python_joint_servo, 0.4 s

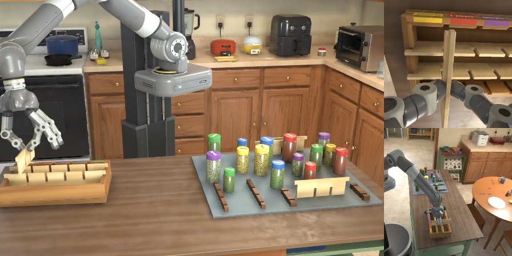R joints 94 47 14 77 -14 63 -156, 171 -663 154, 21 -3 -98, 59 80 10, 0, tips 0 -13 175, 30 94 176, 0 10 178, -30 94 176. Torso joints 886. Base. Camera 1414 -1100 660, -69 63 -35, 67 74 0
arm.servo_j([1.641, 0.824, 0.236, 1.349, -0.245, 1.092, -2.730])
arm.gripper.move(0.000)
arm.move_thumb(0.000, -0.013, 0.175)
arm.move_index(0.030, 0.094, 0.176)
arm.move_middle(0.000, 0.010, 0.178)
arm.move_ring(-0.030, 0.094, 0.176)
torso.move(0.886)
base.move(0.000, 0.000, 0.000)

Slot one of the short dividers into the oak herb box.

arm.servo_j([1.651, 0.843, 0.245, 1.357, -0.232, 1.064, -2.740])
arm.move_thumb(0.000, 0.007, 0.166)
arm.move_middle(0.000, -0.021, 0.160)
